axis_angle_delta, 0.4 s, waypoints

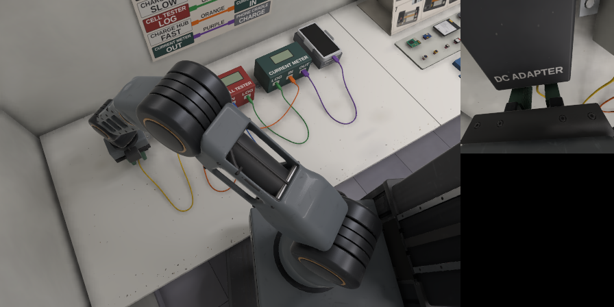R 476 -301 48, 0 0 -100, -91 -42 0, 21. Base. Camera 230 64 793, -2 -43 -90, -100 7 -1

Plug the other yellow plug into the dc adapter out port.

position: -0.1 0.0 1.0; rotation: -0.10 0.65 -0.75 0.1; gripper: 2.1
base: 0.0 0.0 0.0
